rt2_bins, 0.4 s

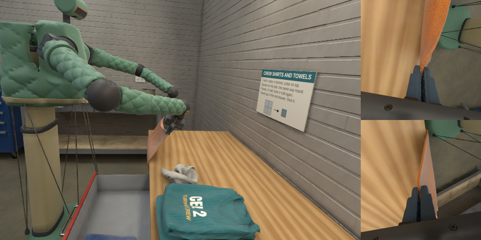R 676 -215 989, -29 47 -84, -95 0 33, 3. L 676 197 982, -33 -9 -94, -95 1 33, 3. Base. Camera 542 -1461 1387, 16 96 -24, 99 -14 7

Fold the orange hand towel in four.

0 170 129 106 126 146 128 250 169 128 106 128 146 128 254 128 128 128
